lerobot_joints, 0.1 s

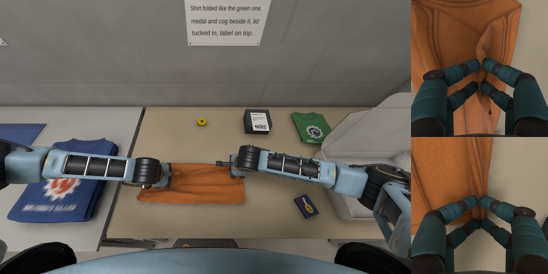R joints 46 43 -84 112 33 -75 76, 418 -129 35, 32 0 -95, 95 0 32, 0, tips 19 -9 129, 19 7 128, -19 8 129, -19 -7 128. L joints 72 50 -116 124 -145 66 93, 374 163 49, 32 0 -95, 95 0 32, 0, tips 19 10 129, 19 -6 127, -19 -8 129, -19 9 129. Torso joints 779. Base. Head 0 54. Camera 126 0 669, 58 0 -81, 0 -100 0
{"right_j1.pos": 46.1, "right_j2.pos": 42.8, "right_j3.pos": -84.4, "right_j4.pos": 112.1, "right_j5.pos": 32.6, "right_j6.pos": -74.5, "right_j7.pos": 75.5, "right_grip.pos": 0, "right_thumb_x.pos": 18.7, "right_thumb_y.pos": -9.0, "right_thumb_z.pos": 128.5, "right_index_x.pos": 18.6, "right_index_y.pos": 6.7, "right_index_z.pos": 127.9, "right_middle_x.pos": -18.6, "right_middle_y.pos": 8.3, "right_middle_z.pos": 128.6, "right_ring_x.pos": -18.6, "right_ring_y.pos": -7.2, "right_ring_z.pos": 128.2, "left_j1.pos": 72.2, "left_j2.pos": 50.2, "left_j3.pos": -115.8, "left_j4.pos": 124.4, "left_j5.pos": -144.6, "left_j6.pos": 65.8, "left_j7.pos": 92.9, "left_grip.pos": 0, "left_thumb_x.pos": 18.9, "left_thumb_y.pos": 9.9, "left_thumb_z.pos": 128.7, "left_index_x.pos": 18.6, "left_index_y.pos": -6.0, "left_index_z.pos": 127.0, "left_middle_x.pos": -18.6, "left_middle_y.pos": -7.9, "left_middle_z.pos": 128.5, "left_ring_x.pos": -18.6, "left_ring_y.pos": 8.6, "left_ring_z.pos": 128.9, "t1.pos": 779.4, "forward.pos": 0.0, "left.pos": 0.0, "turn_left.pos": 0.0, "pan.pos": 0.0, "tilt.pos": 54.4}

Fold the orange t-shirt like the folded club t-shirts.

{"right_j1.pos": 45.1, "right_j2.pos": 43.1, "right_j3.pos": -85.2, "right_j4.pos": 112.9, "right_j5.pos": 29.6, "right_j6.pos": -74.0, "right_j7.pos": 77.1, "right_grip.pos": 0, "right_thumb_x.pos": 18.7, "right_thumb_y.pos": 9.6, "right_thumb_z.pos": 118.3, "right_index_x.pos": 18.6, "right_index_y.pos": -19.9, "right_index_z.pos": 110.3, "right_middle_x.pos": -18.6, "right_middle_y.pos": -20.3, "right_middle_z.pos": 109.8, "right_ring_x.pos": -18.6, "right_ring_y.pos": 20.7, "right_ring_z.pos": 109.7, "left_j1.pos": 69.5, "left_j2.pos": 50.1, "left_j3.pos": -117.2, "left_j4.pos": 124.9, "left_j5.pos": -150.7, "left_j6.pos": 65.4, "left_j7.pos": 96.3, "left_grip.pos": 0, "left_thumb_x.pos": 18.9, "left_thumb_y.pos": -8.7, "left_thumb_z.pos": 119.1, "left_index_x.pos": 18.6, "left_index_y.pos": 19.2, "left_index_z.pos": 110.7, "left_middle_x.pos": -18.6, "left_middle_y.pos": 21.1, "left_middle_z.pos": 109.4, "left_ring_x.pos": -18.6, "left_ring_y.pos": -20.4, "left_ring_z.pos": 110.2, "t1.pos": 780.1, "forward.pos": 0.0, "left.pos": 0.0, "turn_left.pos": 0.0, "pan.pos": 0.0, "tilt.pos": 54.4}
